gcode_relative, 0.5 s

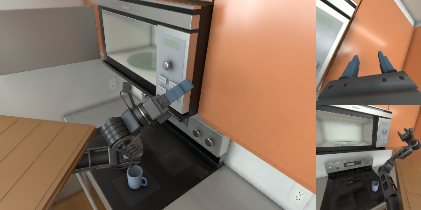R 338 -589 691, 42 -76 50, -85 -14 51, 56. Camera -170 -581 944, 84 11 -53, 14 -99 2

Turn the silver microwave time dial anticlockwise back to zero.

G91 G1 X54.4 Y48.8 Z-1.4 A1.2 B20.8 C3.3 S56.0
